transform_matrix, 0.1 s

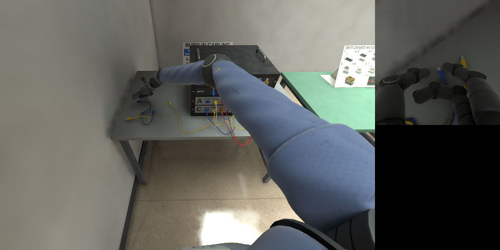R 1160 99 857, 42 58 -69, 59 -76 -28, 3, tips 0 -28 170, 15 21 178, -15 -25 119. Base. Head -14 46. Camera 138 -22 1572, 67 -16 -73, -24 -97 0
matrix: 0.688 0.591 0.421 1.160 0.292 -0.757 0.585 0.099 0.665 -0.279 -0.693 0.857; gripper: 0.003; thumb: 0.000 -0.028 0.170; index: 0.015 0.021 0.178; middle: -0.015 -0.025 0.119
base: 0.000 0.000 0.000
head: -0.239 0.806

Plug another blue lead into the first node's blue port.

matrix: 0.687 0.589 0.425 1.159 0.288 -0.758 0.585 0.099 0.666 -0.280 -0.691 0.852; thumb: 0.000 -0.029 0.170; index: 0.015 0.020 0.178
head: -0.238 0.806
